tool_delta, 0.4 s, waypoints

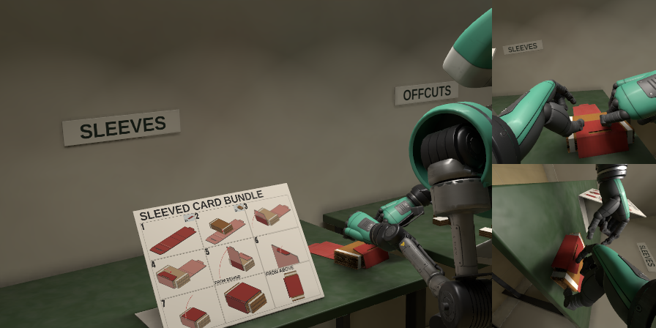R 373 585 1714, -36 82 44, -79 -2 -62, 39, tips 15 9 115, 15 84 116, 6 44 74, -10 40 67, -22 39 60. L 290 538 1640, -1 61 79, 68 59 -45, 22, tips 15 -21 124, 15 -72 125, 6 -43 75, -10 -40 66, -21 -39 59. Base. Camera 634, -1 20 98, 100 4 0

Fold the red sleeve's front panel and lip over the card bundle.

R504500503501501499501t499499500i501501501m500500500r500500500l500500500 L500512497511497479501t500500500i500500500m500500500r499500500l500500500
